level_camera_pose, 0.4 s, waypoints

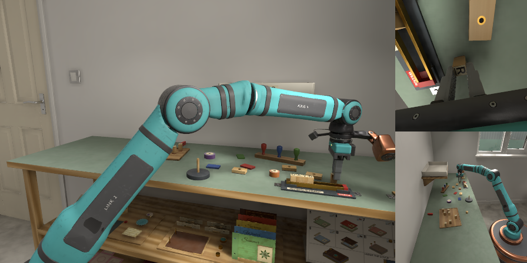R 482 328 825, 0 100 0, 32 0 95, 19. Base. Camera 1163, 0 20 98, 100 1 0
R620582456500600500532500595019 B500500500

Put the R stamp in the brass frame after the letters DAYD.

R620577456501600500532500595000 B500499500
